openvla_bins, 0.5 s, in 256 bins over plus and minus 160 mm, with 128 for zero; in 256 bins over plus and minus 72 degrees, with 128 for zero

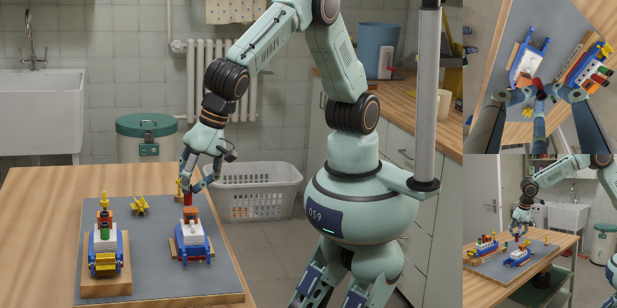R -92 71 1342, -33 91 26, -93 -26 -25, 14, tips 0 -13 145, 14 7 146, -14 7 146. Base. Camera 676, 3 -95 -31

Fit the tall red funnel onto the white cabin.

130 148 139 128 127 126 0 128 128 128 127 129 128 128 129 128 128 128 128
